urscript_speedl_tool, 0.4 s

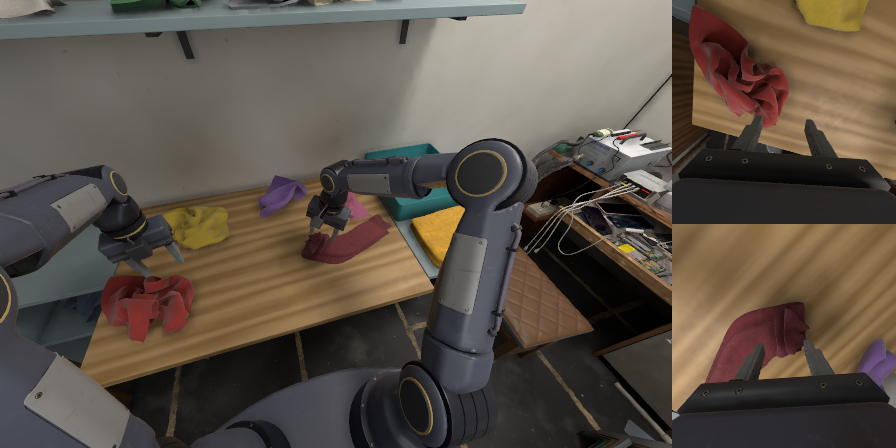R -39 562 483, -21 98 7, -92 -22 32, 56. L -403 482 319, 0 100 0, 86 0 50, 60. Base. Camera 1422, 0 73 68, 100 0 0

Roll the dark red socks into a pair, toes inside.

speedl(in_tool([0.001, 0.055, 0.014, 0.47, -0.01, 0.00]), a=5) # right
rq_move(115) # right
speedl(in_tool([0.000, -0.001, 0.000, 0.00, 0.00, 0.00]), a=5) # left
rq_move(115) # left
set_base([0.000, 0.000, 0.000])
